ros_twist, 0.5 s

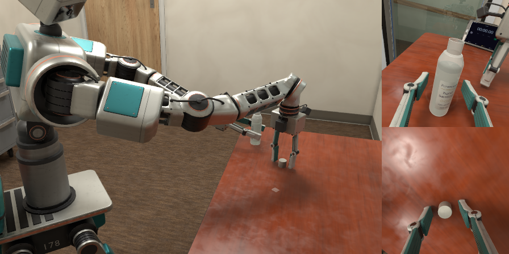R 772 -460 27, 0 0 -100, 30 -95 0, 56. L 795 -282 54, 65 -71 -26, -74 -67 0, 70. Camera -41 -1330 700, 42 80 -43, 89 -46 -1

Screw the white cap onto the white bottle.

right_twist: {linear: {x: 0.000, y: 0.000, z: -0.002}, angular: {x: 0.00, y: 0.00, z: 0.00}}
right_gripper: {position: 0.016}
left_twist: {linear: {x: 0.000, y: 0.000, z: 0.000}, angular: {x: 0.00, y: 0.00, z: 0.00}}
left_gripper: {position: 0.030}
